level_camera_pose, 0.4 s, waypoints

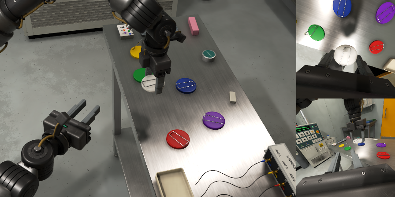R -112 790 705, 47 9 88, 88 0 -47, 33. L 62 833 859, 0 100 0, 37 0 -93, 68. Camera 948, 4 73 69, 100 -5 0
R472697426547509588588500453033 L516708465500600500537500407068

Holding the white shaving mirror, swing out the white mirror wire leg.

L497703454500600501574500433058
